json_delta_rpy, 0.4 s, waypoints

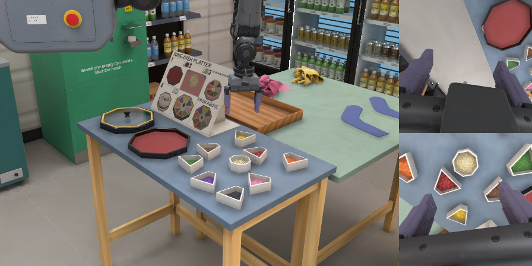R 82 -563 1085, 1 0 -100, -7 100 0, 94. L 314 -63 1288, 0 0 -100, 0 -100 0, 94. Base. Camera -1350 -278 1674, 90 -9 -42, -10 -100 0

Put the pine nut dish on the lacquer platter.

{"right": {"position": {"x": 0.2, "y": 0.5, "z": -151.0}, "rotation": {"roll": -0.1, "pitch": 0.0, "yaw": 1.9}}, "base": {"forward": 0.0, "left": 0.1, "turn_left": 0.0}}
